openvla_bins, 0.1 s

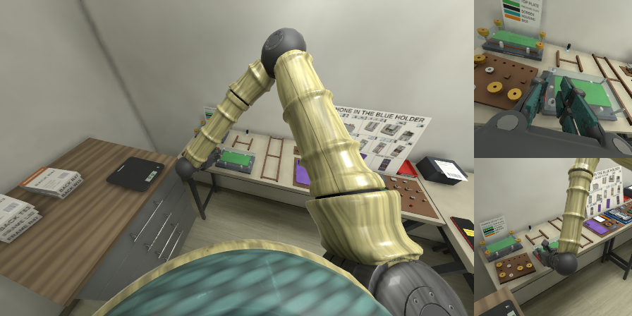R -113 -21 819, 35 -25 90, 91 30 -27, 22. Base. Head -19 46. Camera 665, 0 -69 -72

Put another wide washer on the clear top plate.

109 122 136 128 118 117 50 128 128 128 128 128
